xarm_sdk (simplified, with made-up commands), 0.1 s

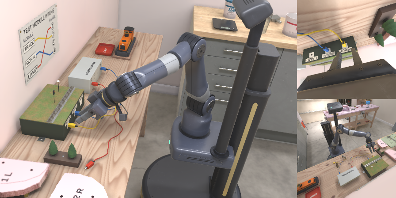R 517 413 92, 72 4 -70, -5 100 0, 33. Base. Camera 225 1281 771, 6 -84 -54, -99 -13 10
arm.set_servo_cartesian([517.3, 412.8, 92.2, 179.8, 45.7, -177.2])
arm.set_gripper_position(255)
base.move(0.0, 0.0, 0.0)

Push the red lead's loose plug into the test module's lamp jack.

arm.set_servo_cartesian([504.6, 425.7, 105.4, 179.9, 45.7, -170.6])
base.move(0.3, 0.1, 0.0)
